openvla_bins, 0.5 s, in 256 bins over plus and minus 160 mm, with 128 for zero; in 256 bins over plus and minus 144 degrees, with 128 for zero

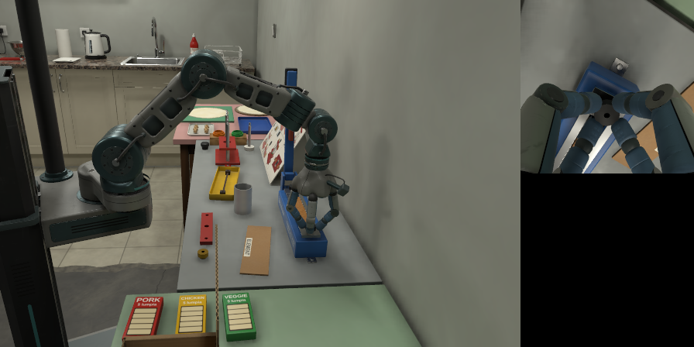R 131 129 1052, -3 92 39, -98 -10 15, 22, tips 0 -21 157, 21 0 157, 0 20 157, -20 0 157. Base. Camera 608, 3 -92 -39

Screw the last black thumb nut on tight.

129 128 128 127 167 144 11 128 132 127 122 127 125 128 122 125 134 127 125 128 128 128
